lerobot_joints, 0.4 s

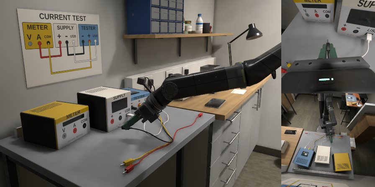R joints 4 26 78 5 28 -6, 700 -106 58, 75 -2 -66, -3 -100 0, 11. Torso joints 207. Camera 477 668 369, 21 -95 -24, -98 -22 -2
{"j1.pos": 4.5, "j2.pos": 25.8, "j3.pos": 78.0, "j4.pos": 4.9, "j5.pos": 27.5, "j6.pos": -6.1, "grip.pos": 10, "t1.pos": 207.1}

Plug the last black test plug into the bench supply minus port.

{"j1.pos": 6.9, "j2.pos": 28.3, "j3.pos": 80.1, "j4.pos": -22.4, "j5.pos": 25.1, "j6.pos": 28.5, "grip.pos": 0, "t1.pos": 207.1}
